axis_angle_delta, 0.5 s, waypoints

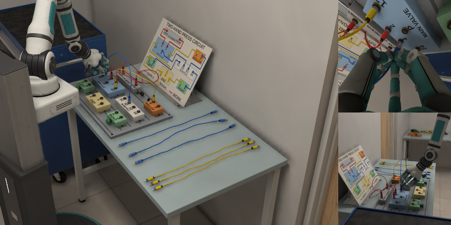R 556 256 132, 63 -2 -78, 26 95 19, 6, tips 0 -11 146, 9 -3 146, 6 9 146, -6 10 146, -10 -5 146. Base. Camera -770 -1561 1346, 58 59 -55, 71 -70 0

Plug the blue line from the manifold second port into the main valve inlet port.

position: -0.1 0.2 -1.6; rotation: -0.66 0.62 0.43 1.6; gripper: 0.0; thumb: 0.0 0.4 -0.2; index: -0.6 0.2 -0.4; middle: -0.4 -0.5 -0.4; ring: 0.4 -0.7 -0.4; little: 0.7 0.3 -0.4
base: 0.0 0.0 0.0
